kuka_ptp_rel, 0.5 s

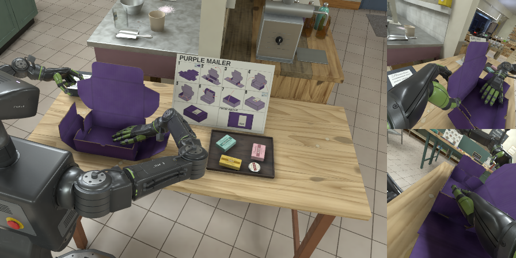R joints 73 41 -90 74 132 -65 -75, 470 -127 6, -18 18 -97, -7 98 20, 28, tips 55 104 74, 26 141 100, 4 153 102, -18 145 97, -40 123 85. L joints 70 52 -70 77 132 -48 0, 573 170 170, -21 -79 -58, -94 32 -9, 53, tips 15 -13 125, 24 -81 125, 7 -81 125, -10 -40 66, -22 -39 60. Torso joints 364. Base. Camera -376 -567 1051, 70 17 -70, 28 -96 5

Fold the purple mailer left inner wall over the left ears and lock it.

R: PTP_REL {A1 -0.01, A2 -0.03, A3 0.00, A4 -0.08, A5 0.02, A6 -0.03, A7 -0.03}
R: GRIP(28.0)
R: SET_thumb({thumb_x -1.3, thumb_y -0.1, thumb_z -0.1})
L: PTP_REL {A1 -4.66, A2 7.66, A3 2.38, A4 14.35, A5 -1.64, A6 8.97, A7 -1.58}
L: GRIP(52.5)
L: SET_index({index_x 0.0, index_y 1.0, index_z -0.2})
